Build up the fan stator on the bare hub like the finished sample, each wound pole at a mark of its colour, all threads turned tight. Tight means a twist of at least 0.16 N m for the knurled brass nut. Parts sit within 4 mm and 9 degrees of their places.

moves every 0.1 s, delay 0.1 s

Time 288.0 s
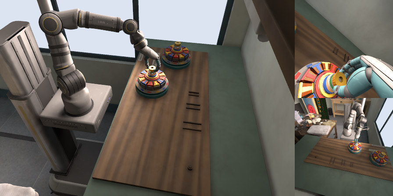C544 R507651461499600500584501445026t512521604i520560605m505558605e407595460

R501499500499578499500
R502500500499578500500t502506499i500497499m500497499
R502501500500577500500t499500500i500501500m500501500
R502502499500563501500t500499500
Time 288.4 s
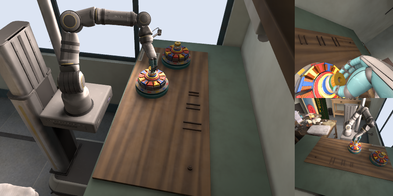C544 R507651461500600500515500401026t512520604i520560605m505558605e422603477

R501502499500540501500t501499500i500502500m500502500
Rt501498500i500502500m500502500
R500501499t501497500i500504500m500503500
R500501499500487500500i500502500
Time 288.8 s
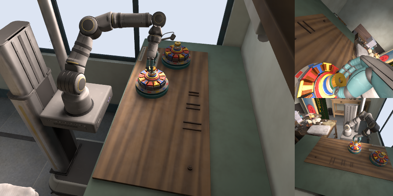C544 R507651461500600500462499408031t512518604i520562605m505561605e437612483

R501500498501464500500
R500499498501442500500e446466480
R500498498500430500500
R500499499500425499500
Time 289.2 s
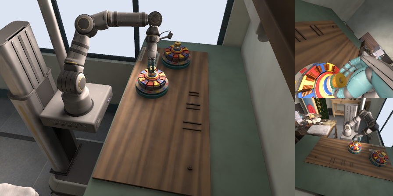C544 R508651461500600500488500401035t512516604i520564605m505563606e430608482

R501501500500425500500
R501503500500425500500
R501504501500425501500
R500503501500425500500
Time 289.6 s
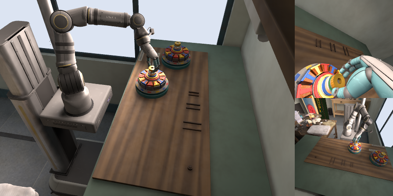C544 R508650461500600500564500423035t512516604i520564605m505564606e412596464

R500501500500426500500
R501499498500427499500
R502499498500427499500
R502499497500427499500
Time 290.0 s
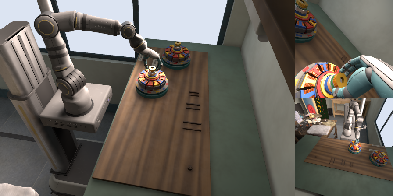C544 R507652461498600500600502494035t512516604i520564605m505564606e405593450

R502499498500426499500
R502499498501424498500
R502499499501423498500
R502499499502423499500
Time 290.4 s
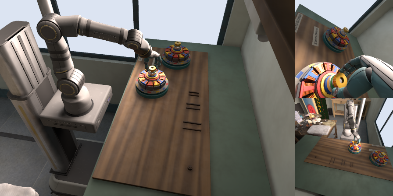C544 R507652461498600499574502567035t512516604i520564605m505564606e414591441

R502499499501423499500
R501500498501423500500
R501500498501423500500
R500500498501424501500t500505500i500495500m500495500
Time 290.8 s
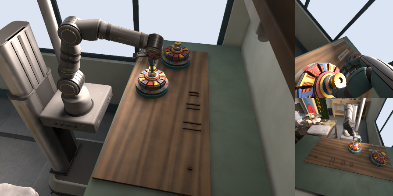C544 R508651461500600499499501600035t512516604i520564605m505564606e434594439

R500500499500424501500
R500500499500433501500t500505500i500495500m500494500
R500500499500454500500t500504500i500501500m500499500
Ri500498499m500497498
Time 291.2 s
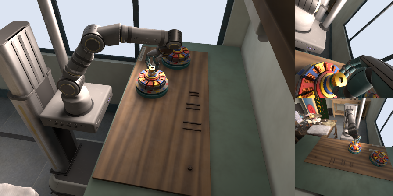C544 R508651461500600500426500567029t512519604i520561606m505560606e452603440

R500499498500492500500t501508498i499494499m500495498
hold
Rt501509498i499493499
R500499499500502500500t501511497i499493498m500494498
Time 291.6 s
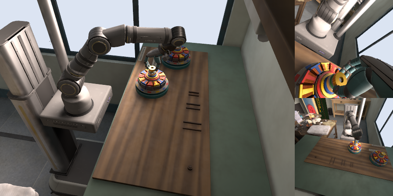C544 R508652461500600500413500550027t513521604i520561605m505559605e455605441

R500499498500519500500i499492498m500493498
R500499498500542500500
R499499498500562500500
R499499498500573500500
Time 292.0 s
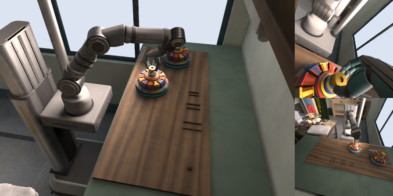C544 R508652461500600499421500562026t512521604i520560605m505559605e453603440

R500499498500577500500
R500499498500578500500
R500499498501578499500
R499499499501578499500
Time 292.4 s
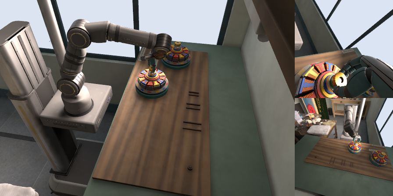C544 R508652461499600499489501599026t512520604i520560605m505559605e437595438

R499499499500577499500
R499499499500577500500
R500499499500575500500
R500499500500574499500e458505526
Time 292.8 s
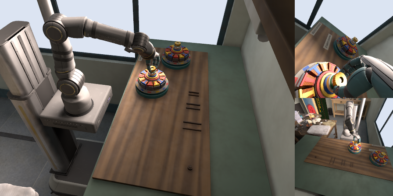C544 R507652461499600499567501574026t512521604i520560605m505559605e416591441

R500499500500573498500
R500499500500573498500
R500499500499574499500
R501499500499575500500e514508545
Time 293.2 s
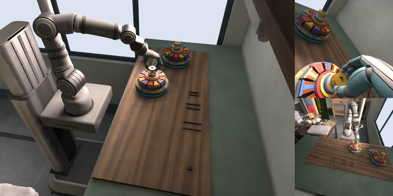C544 R507652461499600500600501502026t512521604i520560605m505559605e405593450

R501499500499576500500
R501498500499577499500e538515549
R501497499499577499500
R501498499499577500500i499494499m500494498
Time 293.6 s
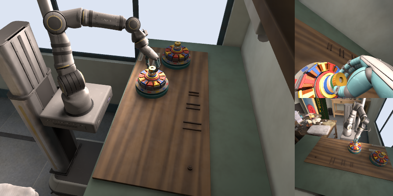C544 R507652461499600501570501429026t512520604i520559605m505559605e410596463

R501499499500577500500t501506499i500497500m500497499
R502500500500577501500t500501500i500501500m500501500
R502500500500562501500t500499500i500502500
R501501500501539501500t501499500i500502500m500502500
